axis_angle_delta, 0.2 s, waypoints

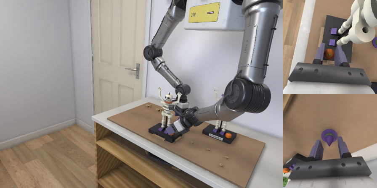R 3 -207 859, 0 0 -100, 0 -100 0, 44. L 158 -33 872, 35 -61 -71, -87 -50 1, 30. Base. Camera 623 754 1366, -32 -89 -32, -94 32 5

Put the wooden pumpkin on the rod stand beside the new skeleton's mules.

right position: 0.0 0.0 0.0
left position: 0.1 0.0 -0.4; gripper: 0.0
base: 0.0 0.0 0.0
